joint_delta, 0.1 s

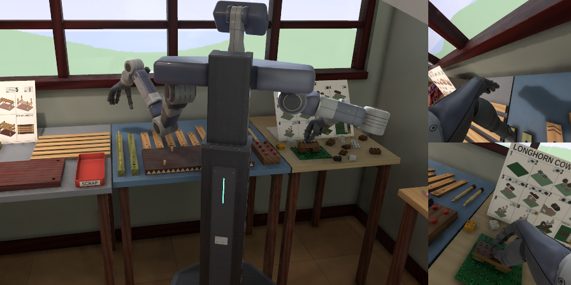R joints 90 78 -103 96 108 -48 -19, 429 -321 65, -11 32 -94, 94 34 0, 9, tips 18 39 123, 24 58 125, 6 70 130, -10 40 66, -21 39 60. L joints 34 48 16 90 -19 -98 3, 433 581 166, 0 0 -100, -50 -87 0, 96, tips 15 12 123, 21 -106 124, 4 -106 125, -13 -107 122, -28 -104 102. Torso joints 524. Base. Camera -1414 -141 804, 91 13 -39, 16 -99 3

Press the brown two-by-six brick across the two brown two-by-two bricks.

R503496494503495499500515t494481503i500502500m500491495r500500500l500500499 L500502499500499498500500 T499 B500500500
